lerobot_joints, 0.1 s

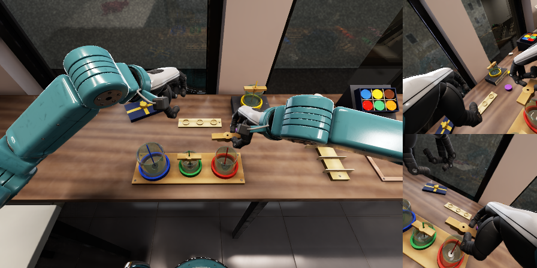R joints 67 45 -72 131 38 -77 89, 435 -84 1003, 0 34 -94, 100 1 0, 6, tips 18 32 106, 18 61 108, 6 44 63. L joints 57 30 -47 124 37 -83 53, 485 51 1078, 15 -29 -94, -93 28 -23, 19, tips 17 -23 106, 17 -71 108, 6 -44 74. Torso joints 344. Base. Head 0 51. Camera 131 0 1394, 63 0 -78, 0 -100 0
{"right_j1.pos": 66.8, "right_j2.pos": 44.9, "right_j3.pos": -72.4, "right_j4.pos": 131.3, "right_j5.pos": 37.8, "right_j6.pos": -77.3, "right_j7.pos": 88.5, "right_grip.pos": 6, "right_thumb_x.pos": 17.8, "right_thumb_y.pos": 31.9, "right_thumb_z.pos": 106.4, "right_index_x.pos": 18.1, "right_index_y.pos": 60.7, "right_index_z.pos": 108.1, "right_middle_x.pos": 6.2, "right_middle_y.pos": 44.3, "right_middle_z.pos": 62.7, "left_j1.pos": 56.7, "left_j2.pos": 30.2, "left_j3.pos": -46.8, "left_j4.pos": 124.4, "left_j5.pos": 36.8, "left_j6.pos": -82.7, "left_j7.pos": 52.9, "left_grip.pos": 20, "left_thumb_x.pos": 16.7, "left_thumb_y.pos": -23.4, "left_thumb_z.pos": 106.2, "left_index_x.pos": 16.9, "left_index_y.pos": -70.6, "left_index_z.pos": 108.0, "left_middle_x.pos": 6.4, "left_middle_y.pos": -43.6, "left_middle_z.pos": 73.8, "t1.pos": 343.7, "forward.pos": 0.0, "left.pos": 0.0, "turn_left.pos": 0.0, "pan.pos": 0.0, "tilt.pos": 51.1}

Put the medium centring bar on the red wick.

{"right_j1.pos": 64.6, "right_j2.pos": 45.6, "right_j3.pos": -73.6, "right_j4.pos": 132.8, "right_j5.pos": 34.6, "right_j6.pos": -77.9, "right_j7.pos": 91.1, "right_grip.pos": 0, "right_thumb_x.pos": 17.4, "right_thumb_y.pos": 35.9, "right_thumb_z.pos": 104.3, "right_index_x.pos": 19.3, "right_index_y.pos": 54.4, "right_index_z.pos": 105.3, "right_middle_x.pos": 6.2, "right_middle_y.pos": 44.3, "right_middle_z.pos": 62.7, "left_j1.pos": 56.7, "left_j2.pos": 30.2, "left_j3.pos": -46.8, "left_j4.pos": 124.4, "left_j5.pos": 36.7, "left_j6.pos": -82.8, "left_j7.pos": 53.0, "left_grip.pos": 19, "left_thumb_x.pos": 16.6, "left_thumb_y.pos": -23.3, "left_thumb_z.pos": 106.2, "left_index_x.pos": 17.0, "left_index_y.pos": -71.0, "left_index_z.pos": 107.9, "left_middle_x.pos": 6.4, "left_middle_y.pos": -43.2, "left_middle_z.pos": 73.5, "t1.pos": 343.6, "forward.pos": 0.0, "left.pos": -0.2, "turn_left.pos": 0.0, "pan.pos": -0.1, "tilt.pos": 51.1}
